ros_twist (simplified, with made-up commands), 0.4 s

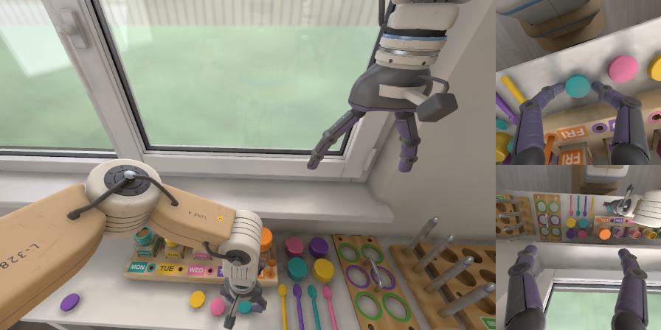R 375 -166 445, 0 0 -100, 0 100 0, 126, tips 0 -74 146, 0 74 147. L 303 24 17, 0 0 -100, 26 97 0, 42, tips 0 29 146, 0 -29 147. Base. Camera 107 3 644, 79 4 -61, 5 -100 0

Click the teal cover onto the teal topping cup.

right_twist: {linear: {x: 0.000, y: 0.000, z: 0.000}, angular: {x: 0.00, y: 0.00, z: 0.00}}
right_gripper: {position: 0.126}
right_thumb: {thumb_x: 0.000, thumb_y: 0.000, thumb_z: 0.000}
right_index: {index_x: 0.000, index_y: 0.000, index_z: 0.000}
left_twist: {linear: {x: -0.001, y: 0.000, z: -0.001}, angular: {x: 0.00, y: 0.00, z: 0.00}}
left_gripper: {position: 0.022}
left_thumb: {thumb_x: 0.000, thumb_y: -0.007, thumb_z: 0.000}
left_index: {index_x: 0.000, index_y: 0.010, index_z: -0.003}
cmd_vel: {linear: {x: 0.000, y: 0.000}, angular: {z: 0.000}}
